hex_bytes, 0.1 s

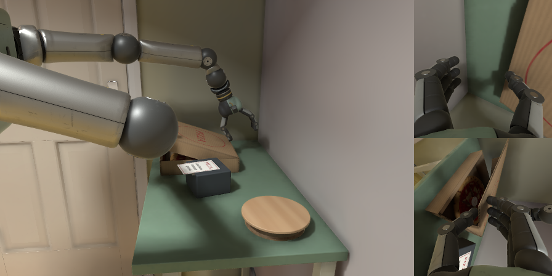R -147 295 978, 36 45 82, 21 -89 40, 16, tips 0 -17 145, 23 15 147, 0 16 147, -23 16 147. L 136 333 1135, 44 90 4, -89 44 -8, 87, tips 0 53 146, 23 -51 147, 0 -52 147, -23 -51 147. Base. Camera 440, 0 30 95, 100 0 0

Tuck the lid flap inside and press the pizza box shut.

800800800800800800E018008008008008008008008008008008008007F78188168008008004EF800800800800800800800800800800800800800800800
